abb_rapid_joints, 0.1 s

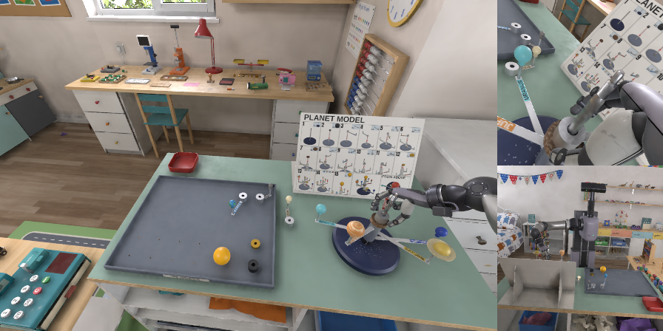R joints 129 98 53 88 -63 -63 -19, 436 -419 955, -7 37 -93, 98 18 0, 40, tips 12 13 104, 20 66 105, 6 66 105, -8 33 55. Torso joints 756. Base. Head -8 41. Camera 134 -15 1437, 75 -10 -65, -14 -99 0
MoveAbsJ [129.2,97.7,53.2,87.6,-62.5,-63.4,-18.8], vmax, fine, tool0;
g_MoveTo 40.3;
Set_thumb [12.5,12.9,104.4];
Set_index [20.2,65.8,105.4];
Set_middle [5.6,65.7,105.4];
Set_ring [-8.4,33.4,55.4];
Set_torso [756.1];
Set_base [0.0,0.0,0.0];
Set_head [-8.0,40.9];

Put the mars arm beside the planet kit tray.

MoveAbsJ [129.2,97.6,53.2,87.5,-62.5,-63.4,-18.8], vmax, fine, tool0;
g_MoveTo 31.0;
Set_thumb [12.5,17.9,104.4];
Set_index [20.2,60.8,105.4];
Set_middle [5.6,60.7,105.4];
Set_ring [-8.2,33.7,55.1];
